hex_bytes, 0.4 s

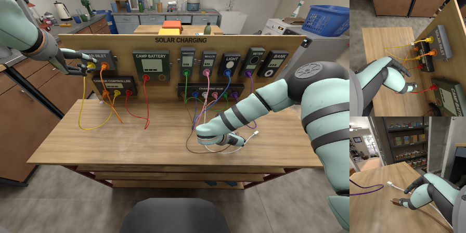R 289 465 278, 52 61 60, 76 0 -65, 8, tips 13 25 104, 13 54 105, 5 37 62. L -260 177 362, 55 46 70, 64 -77 -1, 10, tips 13 -23 104, 13 -56 105, 5 -36 62. Base. Head 0 42. Camera 507, 0 76 65, 100 0 0

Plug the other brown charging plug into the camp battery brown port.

7937FE9A0800800800DDE800800800800800800800800800800803807800800800DF4800800800800800800800800800800800800800800
